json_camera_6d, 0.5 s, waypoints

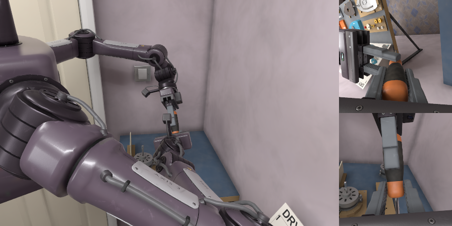R 22 77 837, 11 -16 98, 97 -21 -15, 26. L 16 41 856, 16 93 -33, 21 29 93, 29. Base. Camera 707, 1 -91 -42
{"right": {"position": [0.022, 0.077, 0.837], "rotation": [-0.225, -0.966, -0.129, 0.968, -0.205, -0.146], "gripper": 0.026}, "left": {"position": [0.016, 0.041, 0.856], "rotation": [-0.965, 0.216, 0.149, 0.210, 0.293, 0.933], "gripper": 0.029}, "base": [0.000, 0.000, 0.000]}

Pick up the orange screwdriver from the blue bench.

{"right": {"position": [0.022, 0.077, 0.837], "rotation": [-0.227, -0.965, -0.129, 0.967, -0.208, -0.146], "gripper": 0.044}, "left": {"position": [0.016, 0.039, 0.856], "rotation": [-0.965, 0.215, 0.149, 0.209, 0.294, 0.933], "gripper": 0.001}, "base": [0.000, 0.000, 0.000]}
